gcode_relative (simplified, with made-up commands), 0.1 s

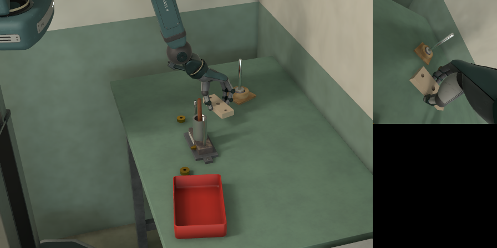R 617 150 56, 12 -18 -98, 86 51 1, 38, tips 15 19 124, 24 72 125, 6 72 125. Base. Camera 577 -1511 1090, -3 83 -55, 100 1 -4

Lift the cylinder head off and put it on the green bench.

G91 G1 X-0.1 Y0.3 Z-9.4 A0.0 B0.0 C0.0 S24.0
M100 (thumb) -1.0 -12.0 3.0
M100 (index) 1.0 7.0 1.0
M100 (middle) 0.0 7.0 2.0
